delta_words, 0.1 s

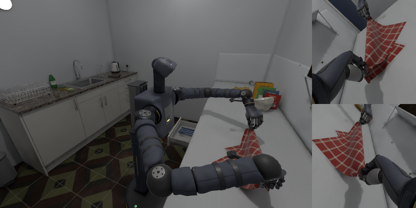R 418 519 382, 19 98 0, 72 -14 68, 0, tips 15 38 125, 22 52 126, 1 52 127, -12 47 121, -28 48 110. L 613 519 776, 12 98 -15, 7 14 99, 0, tips 18 -44 122, 22 -58 126, 4 -56 125, -13 -50 122, -28 -52 109. Base. Camera 1525, -1 41 91, 100 1 0

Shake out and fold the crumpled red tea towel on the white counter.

R right 20 down 21 near 10 cw 2t503532485i497482492m503489494r500500500l500500500 L right 20 down 20 near 10 tipaway 1 ccw 1t501480491i498517493m501506497r500500500l500499500 B500500500
